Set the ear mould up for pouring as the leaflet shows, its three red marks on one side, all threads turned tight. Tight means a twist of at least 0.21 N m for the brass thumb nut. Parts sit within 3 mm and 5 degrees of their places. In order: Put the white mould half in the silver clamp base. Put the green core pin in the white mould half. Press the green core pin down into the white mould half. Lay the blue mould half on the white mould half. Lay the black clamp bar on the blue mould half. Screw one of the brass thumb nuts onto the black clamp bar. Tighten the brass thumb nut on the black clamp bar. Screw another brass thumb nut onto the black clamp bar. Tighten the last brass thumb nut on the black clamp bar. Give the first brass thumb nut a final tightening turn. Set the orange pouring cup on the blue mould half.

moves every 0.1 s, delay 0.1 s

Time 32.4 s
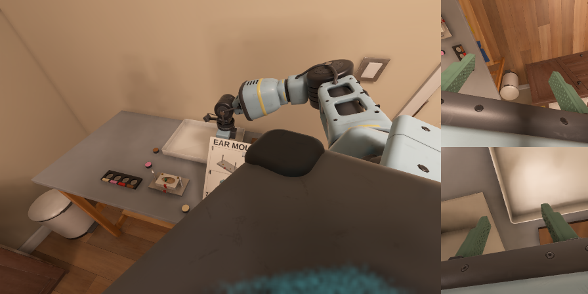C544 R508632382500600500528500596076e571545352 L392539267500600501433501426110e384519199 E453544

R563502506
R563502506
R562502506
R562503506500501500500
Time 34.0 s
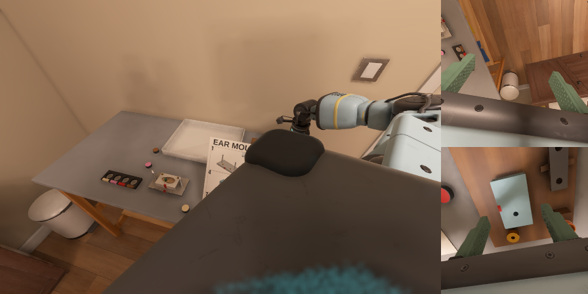C544 R583640389500600500529500596076e610552326 L392540268500600501433501426110e384519199 E453544

R499523500e490496513
R499526499e488495515
R499522499e489496513
R500516499
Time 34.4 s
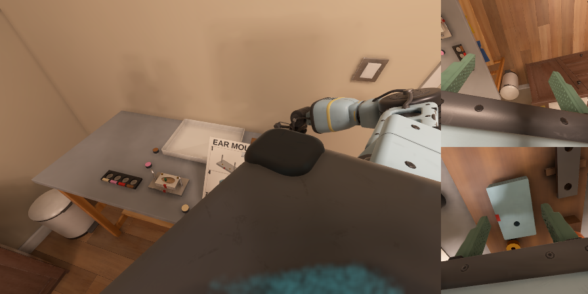C544 R582649390500600500529500596076e605551331 L392540268500600501433501426110e384519199 E453544

R500507500
hold
R500500500500501500500
hold
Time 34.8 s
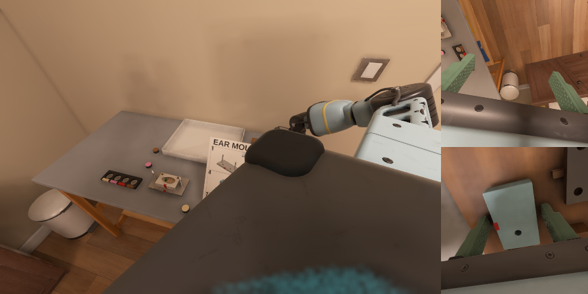C544 R582653389500600500529500596076e603551333 L392539267500600501433501426110e384519199 E453544

hold
R500500500500500500460
R501500500500500500460
R500500500500500500460
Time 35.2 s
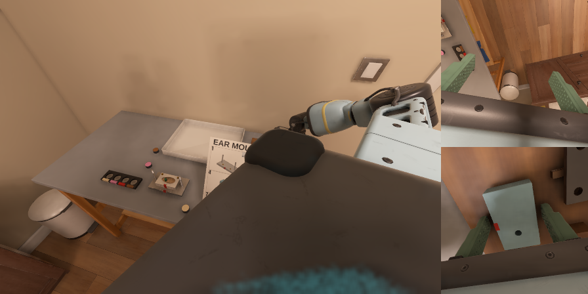C544 R582653389500600500530500595069e603551333 L392540267500600501433501426110e384519199 E453544

R500500500500500500460
R500500500500500500490
R500500500500500500490
R500500500500500500490
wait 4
R500488500
R499474500
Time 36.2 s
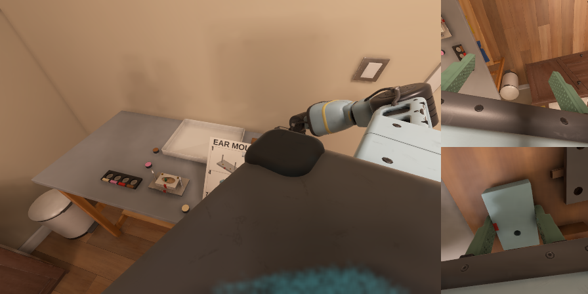C544 R582653389500600500530500595056e603551333 L392539267500600501433501426110e384519199 E453544

R496458501
R491449501
R474454502
R455466504
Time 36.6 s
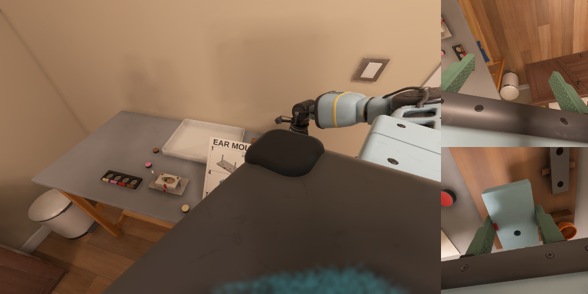C544 R580637389500600500530500595056e609549326 L392539267500600501433501426110e384519199 E453544

R443481505500499500500
R439492505
R438498505
R438499505
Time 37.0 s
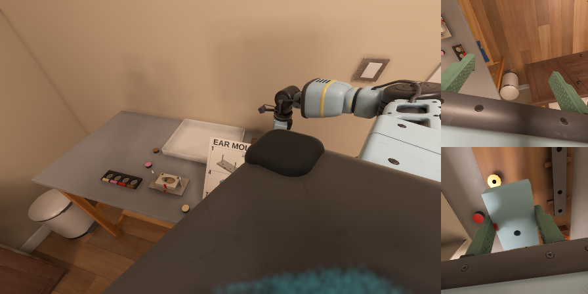C544 R558627391500600500530500596056e603548333 L392540267500600501433501426110e384519199 E453544

R438499505500499500500
R438499504
R438500501e457499523
R438500497e456498520
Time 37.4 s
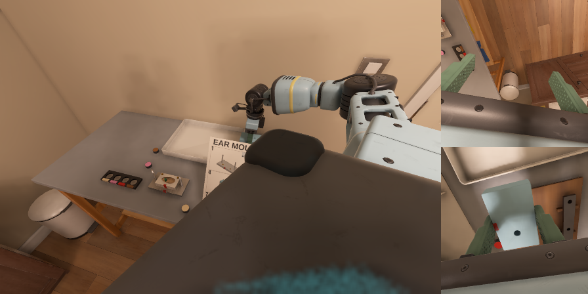C544 R531627393500600500529500596056e586549345 L392539267500600501433501426110e384519199 E453544

R438499492e457499517
R440500485500499500500e458501514
R442499480e461501510
R444498475e462500507
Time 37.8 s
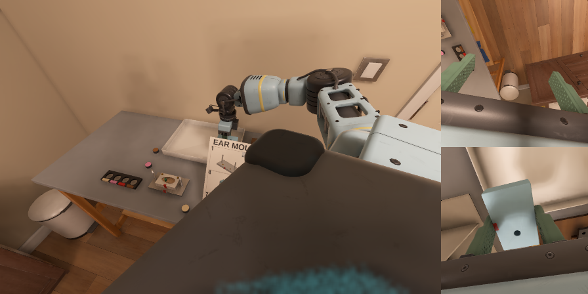C544 R504627390501600500528500596056e567549353 L392540267500600501433501426110e384520199 E453544

R447500470e463500505
R448500467500499501500e462501504
R448500466e461501502
R448499465e458501500
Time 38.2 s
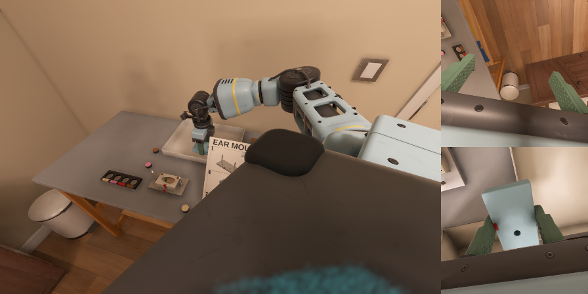C544 R483628380501600500528500596056e550549355 L392540268500600501433501426110e384520199 E453544

R449499464e455502497
R450500466e455503494
R453503469e456504492
R460509472
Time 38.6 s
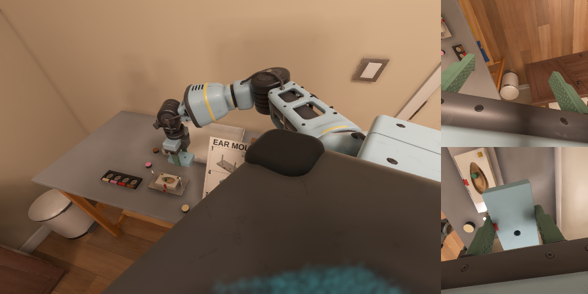C544 R458627363500600500527500596056e531550354 L392539268500600501433501426110e384519199 E453544

R472516481500499500500
R483521489
R493525495
R499524498
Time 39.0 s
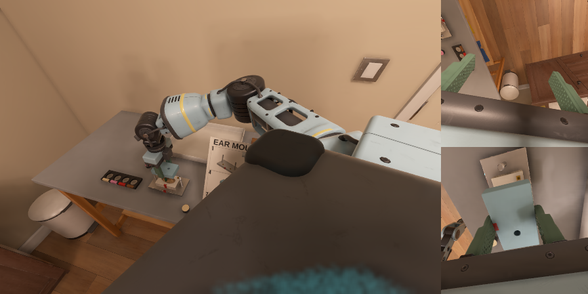C544 R445634354500600500527500596056e517554350 L392539267500600501433501426110e384519199 E453544

R501514500
R500504500
hold
hold
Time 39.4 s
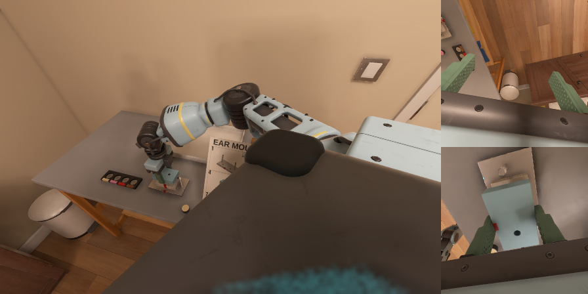C544 R445640353500600500527500596056e516558349 L392539267500600501433501426110e384519199 E453544

R501505501
R501510501
R501512501
R500510500
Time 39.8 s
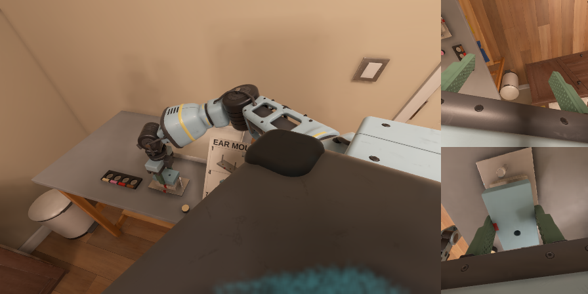C544 R445643354500600500527500596056e516559349 L392540267500600501433501426110e384519199 E453544

R499508500
R500508500
hold
hold
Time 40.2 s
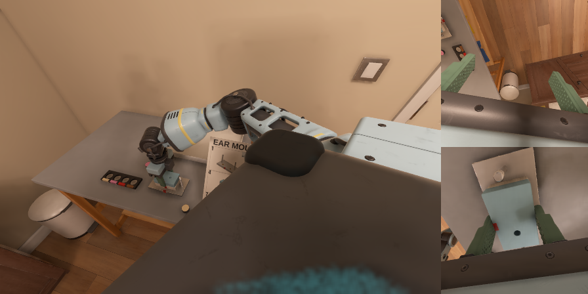C544 R444647354500600500527500596056e515561348 L392539267500600501433501426110e384519199 E453544

hold
R500501500500500500514
hold
R500499500
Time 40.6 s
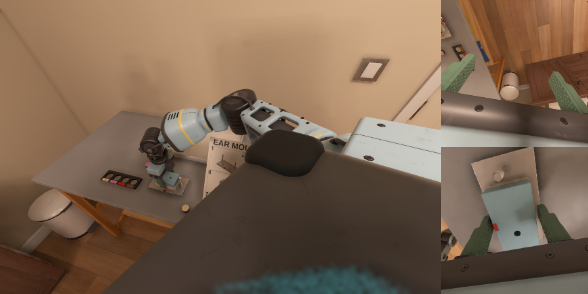C544 R444647354500600500527500596070e515562348 L392540267500600501433501426110e384520199 E453544

R500497500
hold
hold
hold
R500488500
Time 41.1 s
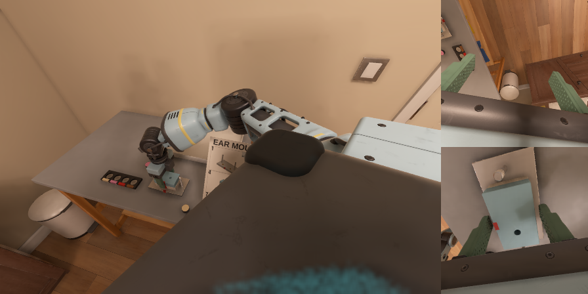C544 R444646354500600500526500596070e515561348 L392539267500600501433501426110e384519199 E453544

R502475502500500500472
R511465508
R524464515
R538475525
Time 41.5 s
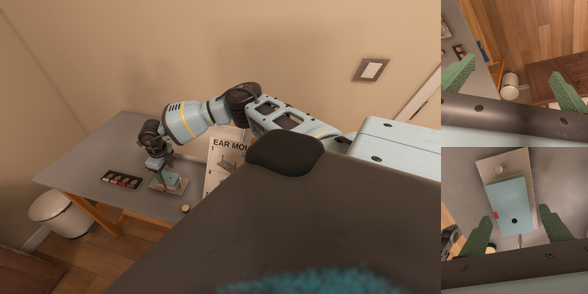C544 R447637355500600500526500596070e519556350 L392539267500600501433501426110e384519199 E453544

R548490532e545489510
R553499535e546493508
R552500536500501500500e545496505
R553503534e543500502
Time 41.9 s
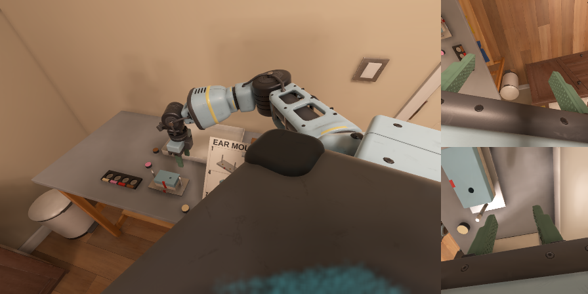C544 R465630368500600500526500596046e537551355 L392539268500600501433501426110e384519199 E453544

R552501535e541499499
R554502534e538499497
R555504532
R555503530
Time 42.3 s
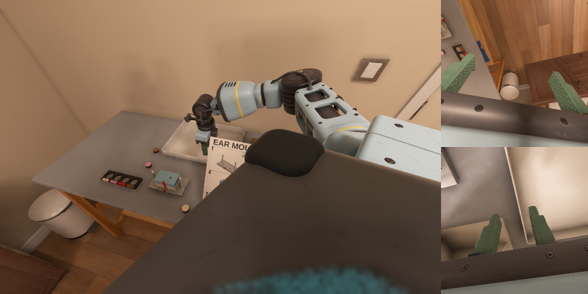C544 R489631383500600500527500596042e556550355 L392539267500600501433501426110e384519199 E453544

R556502529
R557502528
R557502526
R559503524
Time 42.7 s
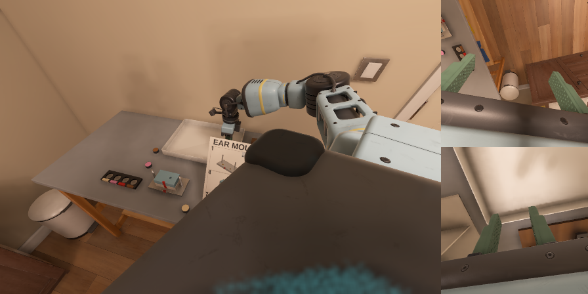C544 R513633395500600500527500596042e571551352 L392540268500600501433501426110e384519199 E453544

R559502523500501499500
R559503523
R558504522
R557506522
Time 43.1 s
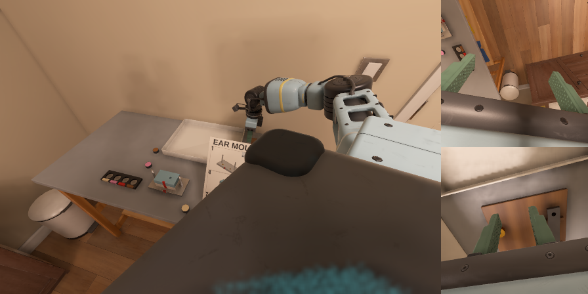C544 R539634406500600500528500596042e581551348 L392540268500600501433501426110e384519199 E453544

R554509520
R540513515
R525514510e493504503
R511509505
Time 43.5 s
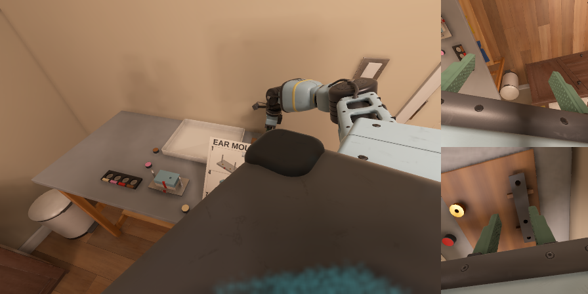C544 R561638414500600500528500596042e583553346 L392540268500600501433501426110e384519199 E453544

R503503502
hold
hold
R506505498
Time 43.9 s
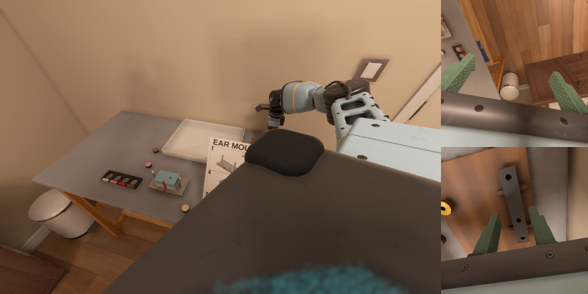C544 R564640415500600500528500596042e581554347 L392540268500600501433501426110e384520199 E453544

R511511497500501500500
R510519497
R505523499
R502521500
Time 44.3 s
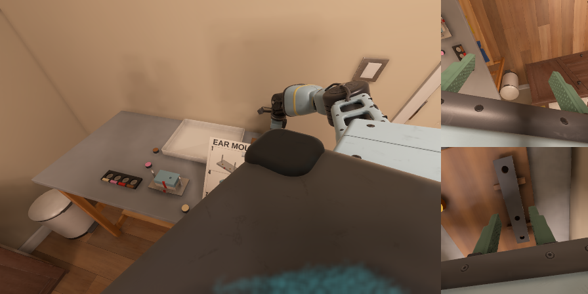C544 R567643415500600500529500596042e581556347 L392540268500600501433501426110e384520199 E453544

R501515500
R500507499
hold
hold
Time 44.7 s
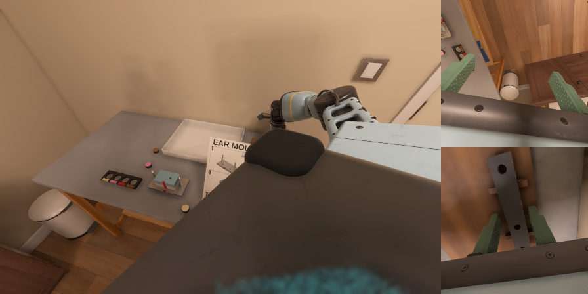C544 R568652414500600500529500596042e579559348 L392540268500600501433501426110e384520199 E453544

hold
R500500501500500500460
R500500501500500500460
R499500500500500500465
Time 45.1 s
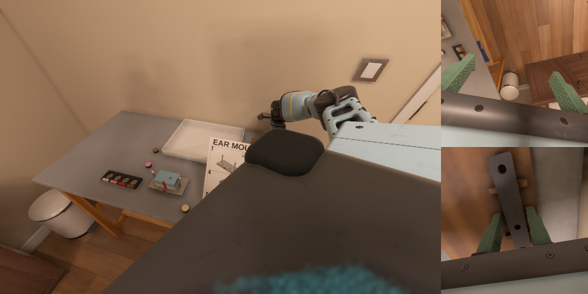C544 R568651414500600500529500596028e578559348 L392540268500600501433501426110e384520199 E453544

hold
R500500500
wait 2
R500488500
R498473500
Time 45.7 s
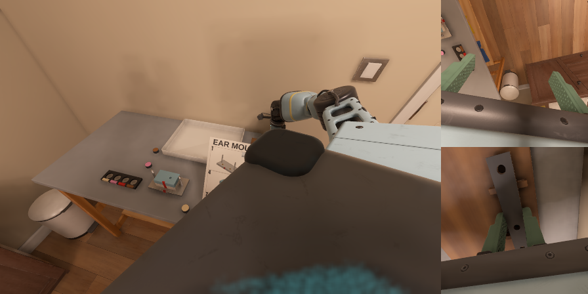C544 R568651414500600500529500596025e578559348 L392540268500600501433501426110e384520199 E453544

R491459497
R480453493
R463461488
R449477484
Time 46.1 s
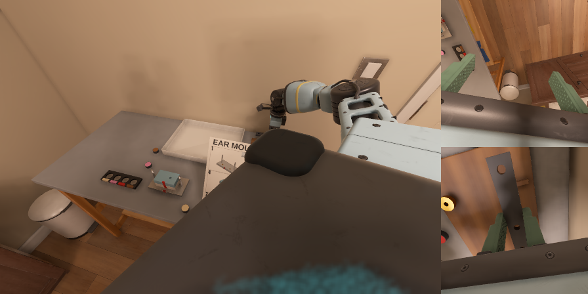C544 R563636413500600500529500596025e586552345 L392540268500600501433501426110e384520199 E453544

R441490482
R439496481
R438499480e478497511
R439500479500499501500
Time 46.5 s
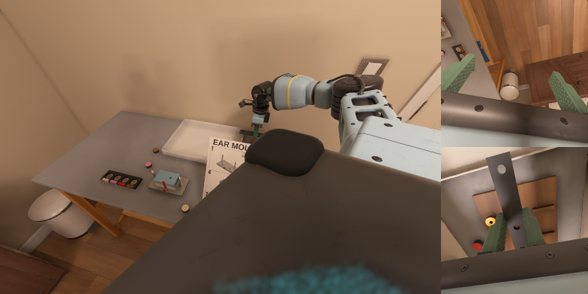C544 R540629405501600500529500596025e583550347 L392540268500600501433501426110e384520199 E453544

R439500479
R440500478
R441500476
R442500474
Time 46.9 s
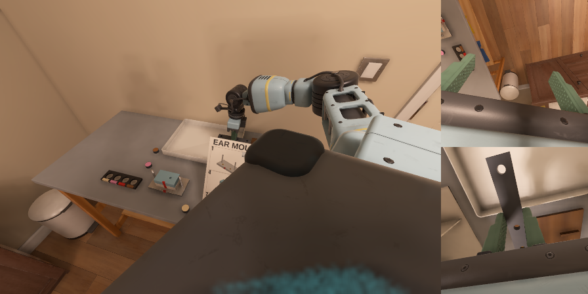C544 R513629396500600500528500596025e571550352 L392539267500600501433501426110e384519199 E453544

R443500472e463499508
R444500470e461498506
R444499470500499501500e460500504
R445500469e458502502
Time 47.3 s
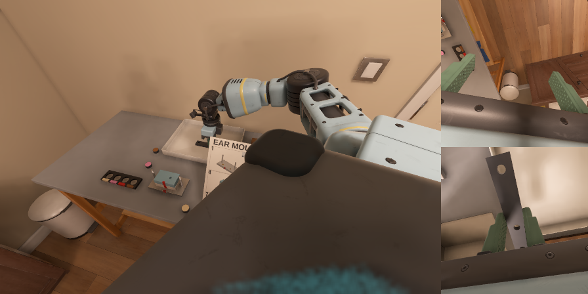C544 R488629384500600500528500596025e555550355 L392540267500600501433501426110e384519199 E453544

R446501467e455503500
R445500467
R446501468
R450504470
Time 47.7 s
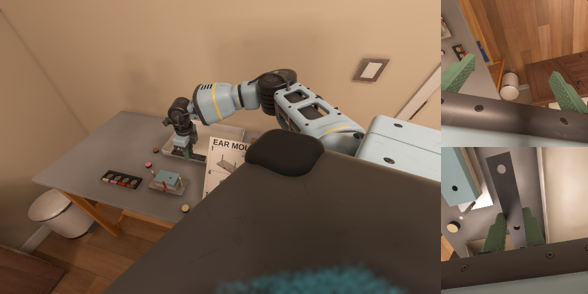C544 R464629370500600500527500596025e536551355 L392540268500600501433501426110e384519199 E453544

R462508477500499500500
R475511485
R488508493
hold
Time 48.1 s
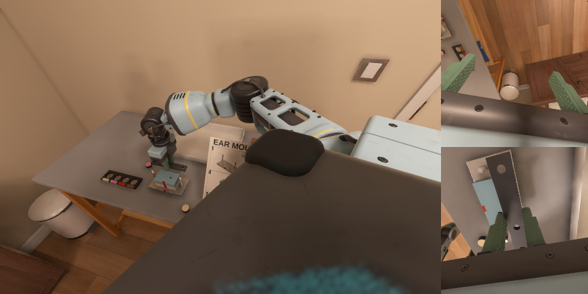C544 R447633360500600500527500596025e520554351 L392540268500600501433501426110e384519199 E453544

hold
hold
R499499493
R498499487
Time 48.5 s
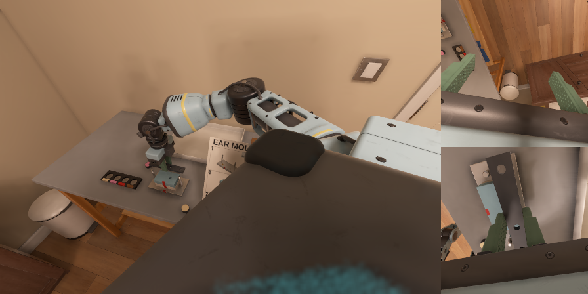C544 R446633359500600500527500596025e518555351 L392540268500600501433501426110e384519199 E453544

R498500486
R498501489
R499503494
R500505498
